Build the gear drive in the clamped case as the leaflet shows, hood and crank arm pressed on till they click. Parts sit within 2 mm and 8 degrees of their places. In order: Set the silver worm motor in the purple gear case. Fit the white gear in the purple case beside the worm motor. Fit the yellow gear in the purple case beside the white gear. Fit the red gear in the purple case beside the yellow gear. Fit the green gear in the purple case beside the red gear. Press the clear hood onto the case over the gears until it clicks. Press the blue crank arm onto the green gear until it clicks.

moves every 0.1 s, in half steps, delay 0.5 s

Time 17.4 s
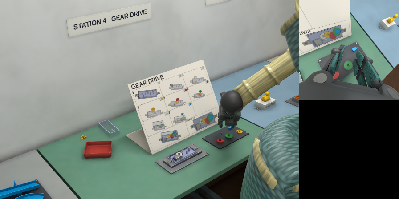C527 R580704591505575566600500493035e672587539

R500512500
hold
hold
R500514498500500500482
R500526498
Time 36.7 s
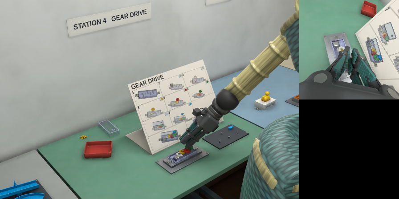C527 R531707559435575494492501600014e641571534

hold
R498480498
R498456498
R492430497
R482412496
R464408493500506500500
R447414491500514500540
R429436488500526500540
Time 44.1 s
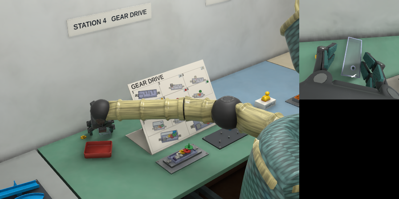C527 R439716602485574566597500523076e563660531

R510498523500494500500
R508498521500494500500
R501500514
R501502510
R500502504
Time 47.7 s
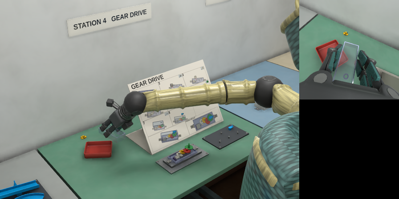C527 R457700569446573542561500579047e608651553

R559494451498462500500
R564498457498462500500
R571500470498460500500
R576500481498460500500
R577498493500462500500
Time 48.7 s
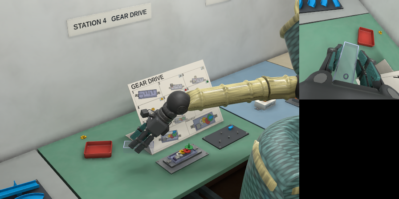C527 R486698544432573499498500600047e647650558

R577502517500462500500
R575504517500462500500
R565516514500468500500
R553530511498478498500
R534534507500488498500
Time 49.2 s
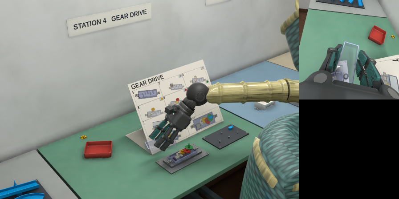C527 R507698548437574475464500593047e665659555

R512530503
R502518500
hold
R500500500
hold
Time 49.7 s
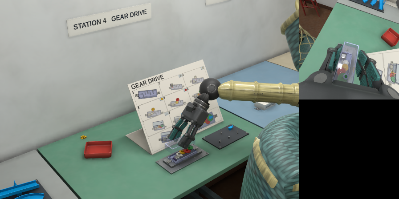C527 R524702551446574459440501580047e674665553

hold
R498504500
R498510502
R498512502
R498512500
R500514498
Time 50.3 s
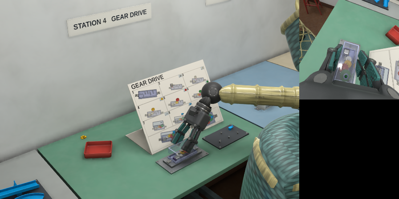C527 R525705552447574459439500579047e674666553

R500514500
R500512500
R498510500
R498512498
R498516498
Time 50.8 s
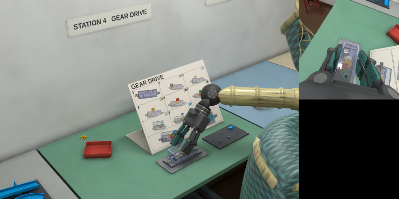C527 R525709552447574459439500579047e674667552

R498520498
R498524498
R498526498
hold
hold
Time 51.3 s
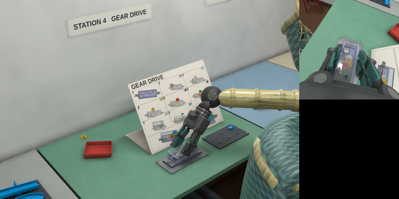C527 R525710552446574459439500579047e674668552

R498518498
R498510498
R498504500500500500500e500506500
R498498500e500506500
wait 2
R498498500500500500510
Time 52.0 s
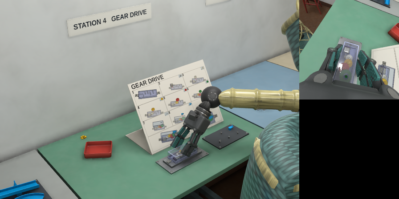C527 R525710552446574459439500579047e674668552

R498498500500500500509
R500498500
hold
R500498500
R500484498
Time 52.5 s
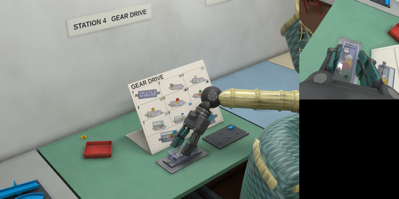C527 R525710552446574459439500579048e674669552

R502468502
R517462514
R536468529500500500479
R558478551500502500500
R575488565500506500500
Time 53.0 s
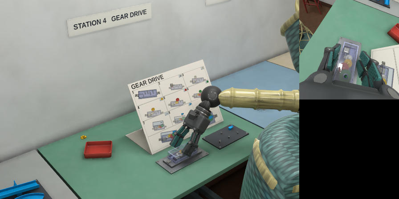C527 R525708552446574459439500579057e674668552

R582494569500506500500
R584498572500506500500
R584500574500506498500e550506478
R584500572500506498500e548504478
R582500571
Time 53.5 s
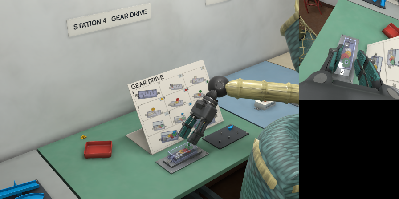C527 R537701562445574460441500581036e683664550

R584500574500506500500
R584502572500506498500
R582506569500506498500
R569518560
R554532547500502500500
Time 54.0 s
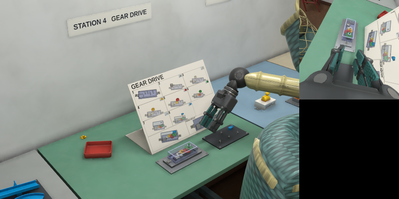C527 R560701582444574463445500584036e697664545

R532534529
R511528511
R500516500
hold
hold
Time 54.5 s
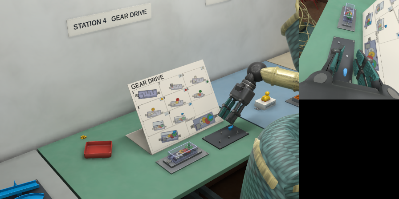C527 R580705600442574465449500586036e704664541

hold
hold
hold
hold
R498498500
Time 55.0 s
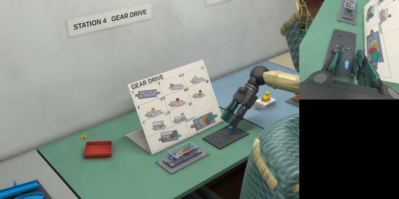C527 R582709601442574465449500586036e704666541

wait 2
R498500498
hold
R498508500500500500487
R496522502
R496528502
R498524500
R500516500
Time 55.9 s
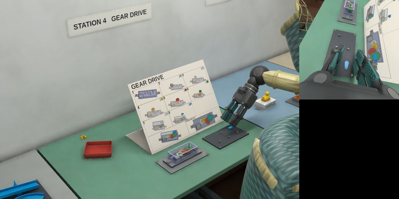C527 R581709601442574465449500586036e704665541

hold
hold
R498500498502500498477
hold
R500498500500500500500
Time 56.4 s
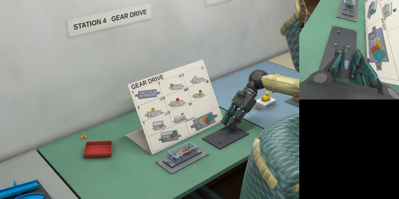C527 R581714602442574465449500586023e703668541

hold
hold
R498500498
hold
hold
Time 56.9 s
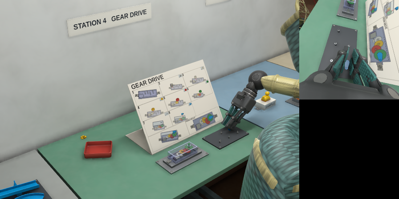C527 R581714601443574466449500586013e703668541

hold
R500482500
R496464498
R487442489e498486504
R474430478e495480506
R455436462
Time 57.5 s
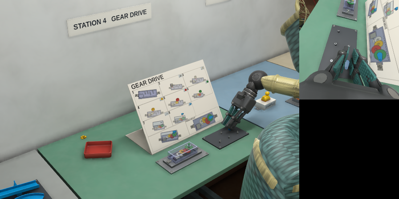C527 R581714601442574466449500586013e703668541

R436452446
R427474437
R423488435
R422498433
R422500433
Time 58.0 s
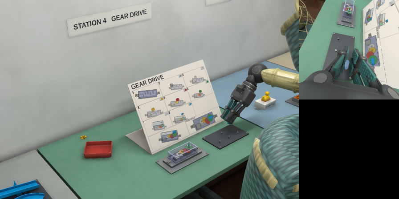C527 R575700597443574466449500586013e703663542

R422498433
R424498433498500500500e460508517
R424500433e454510518
R425504435e454502518
R434510446
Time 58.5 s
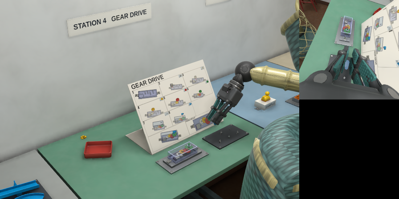C527 R557697581443575466449500586013e696661546

R450514457
R472518475
R489516489
R496510496
hold
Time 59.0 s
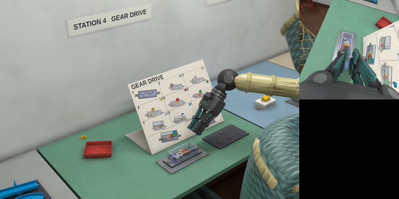C527 R535698561443574465449501586013e684661550

R500500500
hold
hold
hold
R500500500
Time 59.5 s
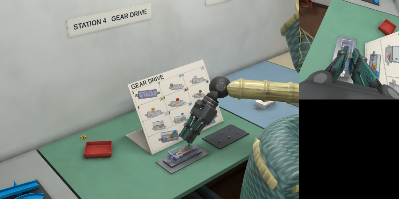C527 R531701558443574465449501586013e681663551

hold
hold
R500500500
hold
hold
R500502500
R500506500
R500510500
R500510500
R500508500
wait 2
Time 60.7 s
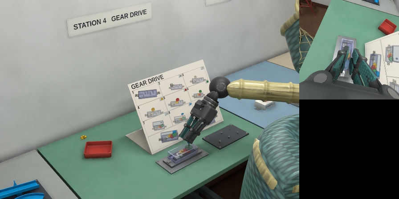C527 R531702558443574465449501586013e681663551

hold
R500504498
R498508498
R498510498
R498514500
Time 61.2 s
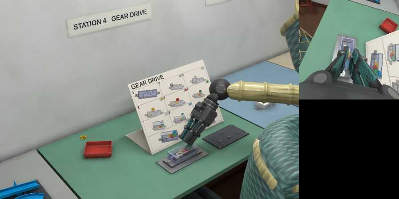C527 R531703558443574465449501586013e681664551

R498518498
R498522498
hold
R498522498498498500500
hold
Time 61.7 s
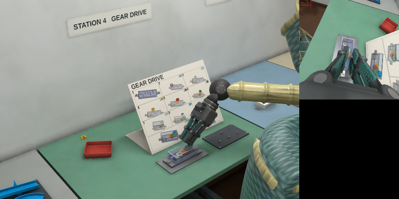C527 R531704558443574465449500586013e681664551

hold
R498516500
R498508500
R498502500500500500500
R500498500
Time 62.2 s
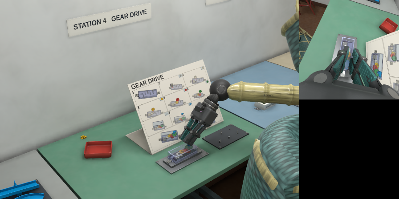C527 R531704558442574465448500586013e682664551

R500496500
hold
hold
R500498500500500500510
R500498500500500500507
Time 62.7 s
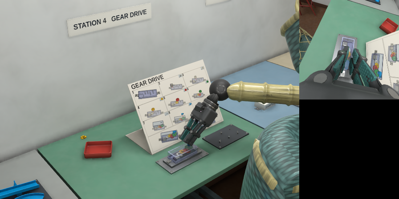C527 R531704558442574465448500586013e682664551

hold
hold
R498490498
R498474498
R504450502500500500540
R513428509500500500540
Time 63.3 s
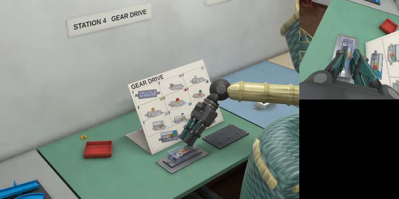C527 R531703558442574465448500586020e682664551

R527416516500500500540e516466497
R538422521500500500527
R538438523
R529460517
R515476509
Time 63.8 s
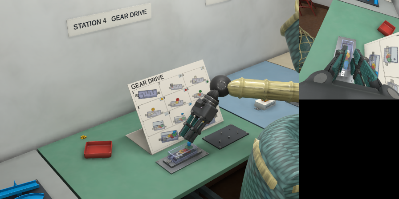C527 R532696559442574465448500586032e683659551

hold
hold
hold
hold
hold
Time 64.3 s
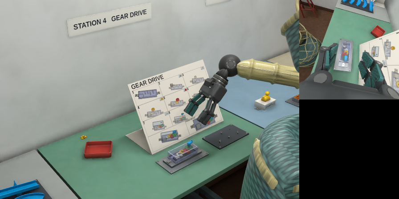C527 R541679564442574465448500586070e688653549

hold
hold
hold
hold
hold
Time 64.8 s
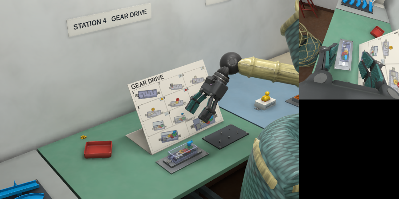C527 R541678564442574465448500586070e688653549

hold
hold
hold
hold
hold
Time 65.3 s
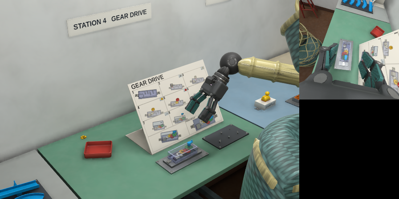C527 R541678564442574465448500586070e688653549

done
